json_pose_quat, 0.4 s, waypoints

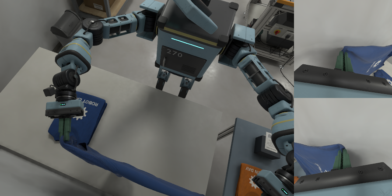R 751 -263 581, 88 47 -10, 48 -88 1, 3. L 747 337 602, 85 -48 -21, -49 -87 0, 2. Base. Camera 774 13 1159, -41 -12 -91, -37 93 4
{"right": {"position": [0.751, -0.263, 0.581], "rotation": [0.160, -0.717, -0.186, -0.653], "gripper": 0.003}, "left": {"position": [0.747, 0.337, 0.602], "rotation": [0.161, 0.752, -0.199, 0.608], "gripper": 0.002}, "base": [0.000, 0.000, 0.000]}

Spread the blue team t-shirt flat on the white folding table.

{"right": {"position": [0.702, -0.264, 0.516], "rotation": [0.198, -0.722, -0.239, -0.618], "gripper": 0.006}, "left": {"position": [0.699, 0.337, 0.539], "rotation": [0.174, 0.783, -0.255, 0.540], "gripper": 0.000}}
